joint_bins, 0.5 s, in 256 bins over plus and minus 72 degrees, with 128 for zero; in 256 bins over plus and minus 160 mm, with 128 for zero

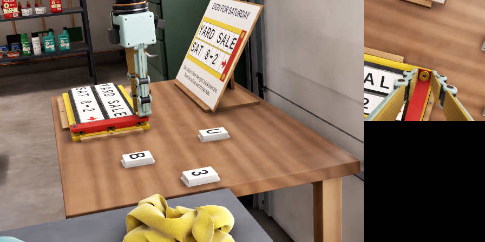R joints -4 45 104 0 32 -2, 802 56 61, 0 0 -100, 12 -99 0, 34. Torso joints 69. Camera 587 -1341 456, 21 93 -30, 96 -25 -9

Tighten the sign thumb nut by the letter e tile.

128 128 128 128 128 50 50 128
